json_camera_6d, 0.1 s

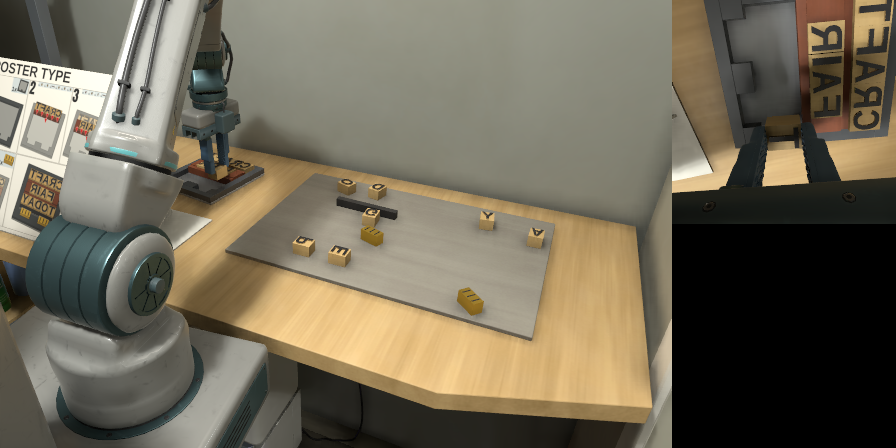R -239 -120 1064, -1 86 51, 53 -43 73, 29. Base. Camera 503, 2 -86 -51
{"arm": {"position": [-0.239, -0.120, 1.064], "rotation": [-0.846, -0.281, 0.453, 0.533, -0.428, 0.730], "gripper": 0.029}, "base": [0.000, 0.000, 0.000]}

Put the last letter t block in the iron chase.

{"arm": {"position": [-0.239, -0.111, 1.069], "rotation": [-0.846, -0.280, 0.454, 0.533, -0.427, 0.730], "gripper": 0.024}, "base": [0.000, 0.000, 0.000]}
